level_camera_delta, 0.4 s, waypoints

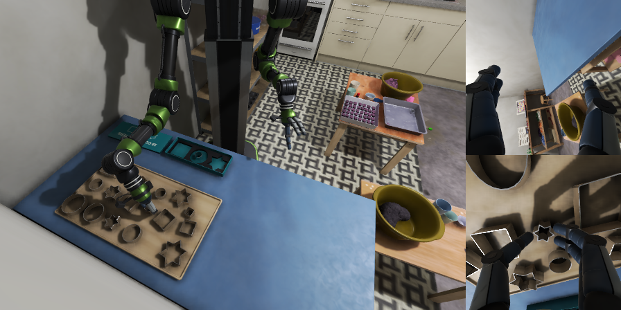R -314 782 380, 0 100 -1, -72 1 69, 32, tips 0 -25 146, 12 24 147, -12 24 147. L 276 671 645, 17 32 -93, -6 95 31, 126, tips 0 75 145, 12 -74 147, -12 -74 147. Base. Camera 1612, 1 77 64, 100 -1 0

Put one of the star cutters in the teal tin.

R500499501500500500494t500505500i500495500m500495500 L500500500 B500500500
